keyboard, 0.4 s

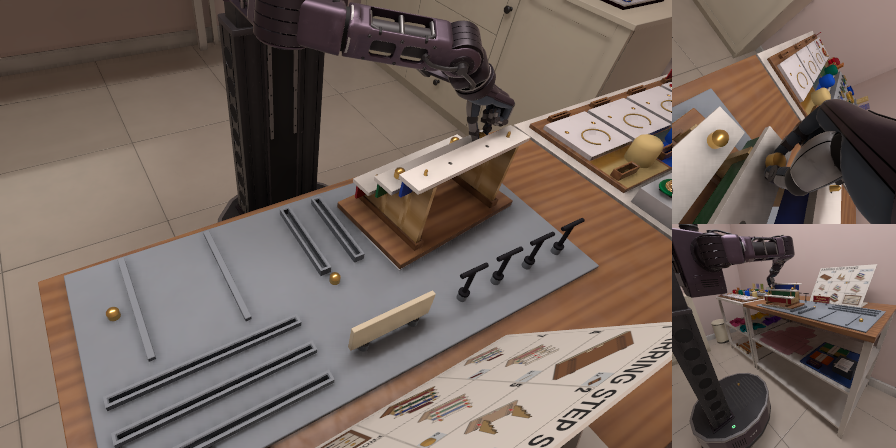R 303 459 693, 14 98 -16, 81 -2 59, 4, tips 13 28 104, 14 51 106, 6 38 53, -9 36 47, -18 35 43. Base. Camera 1399, 5 72 69, 100 -8 0

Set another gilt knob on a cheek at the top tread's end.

> a1 r6 s1 e1 x1 thumb -1 -16 5 index -2 16 5
